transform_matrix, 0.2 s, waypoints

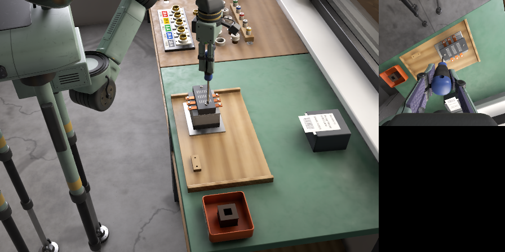R 569 -123 286, 0 0 -100, 60 80 0, 31. Base. Camera 219 -1094 1012, 20 69 -69, 96 -30 -1
matrix: -0.804 0.595 0.003 0.569 0.595 0.804 -0.003 -0.123 -0.004 0.000 -1.000 0.286; gripper: 0.031
base: 0.000 0.000 0.000

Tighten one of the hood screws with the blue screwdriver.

matrix: -0.994 0.106 0.005 0.570 0.106 0.994 -0.001 -0.116 -0.005 -0.001 -1.000 0.284; gripper: 0.022
